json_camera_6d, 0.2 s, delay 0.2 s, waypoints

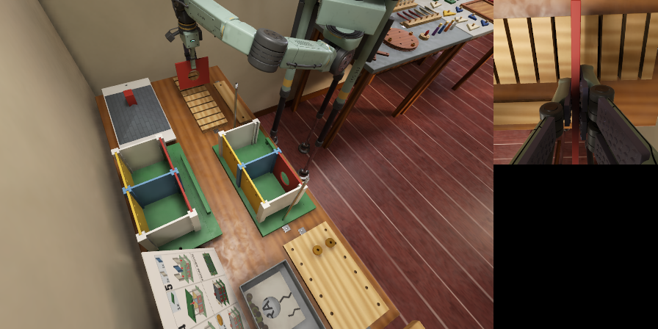R -226 -419 973, -8 54 84, -44 -77 46, 5. Base. Camera 771, 7 -54 -84
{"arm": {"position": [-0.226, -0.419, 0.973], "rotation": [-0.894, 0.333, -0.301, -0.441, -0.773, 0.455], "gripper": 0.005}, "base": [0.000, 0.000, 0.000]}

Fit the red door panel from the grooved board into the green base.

{"arm": {"position": [-0.167, -0.427, 0.907], "rotation": [-0.971, 0.144, -0.189, -0.222, -0.833, 0.507], "gripper": 0.000}, "base": [0.000, 0.000, 0.000]}
